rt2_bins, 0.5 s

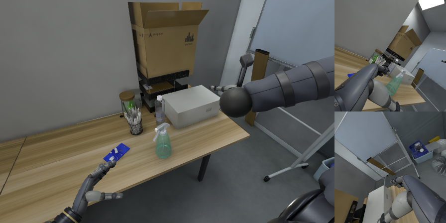R 471 -436 443, 92 -18 -35, -27 -94 -22, 96, tips 15 -12 123, 21 106 124, 4 106 125, -13 107 122, -28 104 102. L 424 33 218, 7 -98 -21, -98 -2 -22, 96, tips 15 12 123, 21 -106 124, 4 -106 125, -13 -107 122, -28 -104 102. Camera 129 -35 710, 72 -32 -62, -41 -91 0

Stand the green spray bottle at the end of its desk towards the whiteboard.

0 173 131 122 111 137 199 0 128 128 128 128 128 128 128 128 128 128 128 128 128 128 128 128 128 128 128 128 128 0 128 128 128 128 128 128 128 128 128 128 128 128 128 128 128
